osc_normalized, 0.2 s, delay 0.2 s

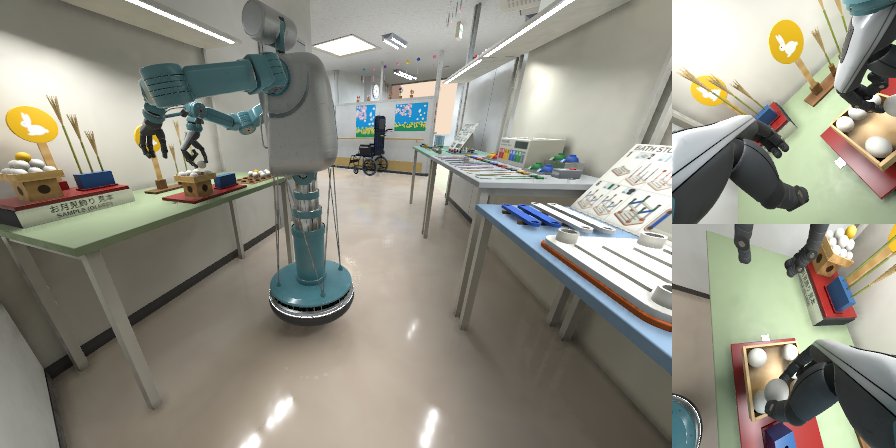R 470 20 899, -37 -13 -92, 87 29 -40, 18, tips 15 24 124, 15 70 125, 7 44 63. L 536 187 952, 0 -1 -100, -94 35 0, 56, tips 15 -11 124, 21 -82 125, 4 -82 125. Base. Camera -155 1148 1036, 1 -93 -37, -100 -1 -1

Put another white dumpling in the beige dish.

[0.005, 0.009, -0.043, -0.007, 0.007, 0.004, 0.95, 0.000, 0.000, 0.000, 0.000, 0.000, 0.000, 0.000, 0.000, 0.000, 0.000, 0.000, 0.000, 0.000, 0.000, 0.000, -0.18, 0.000, 0.000, 0.000, 0.000, 0.000, 0.000, 0.000, 0.000, 0.000, 0.000, 0.000, 0.000]
